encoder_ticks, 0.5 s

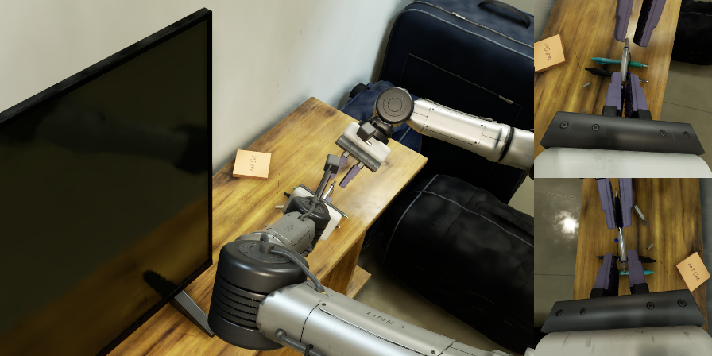R joints 28 33 -29 83 88 -72 86, 549 -196 101, 10 78 -62, 93 15 34, 17. L joints 78 8 -122 78 -17 -3 -95, 542 -122 91, 26 -78 -57, -96 -14 -24, 9. Torso joints 168. Camera 196 563 958, 39 -56 -73, -78 -62 7
2372,2418,1714,2987,3044,1227,3022,17,2934,2140,656,2937,1859,2012,969,9,168

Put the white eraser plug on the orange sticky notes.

2371,2418,1714,2988,3044,1227,3022,0,2933,2140,656,2937,1859,2012,969,6,168
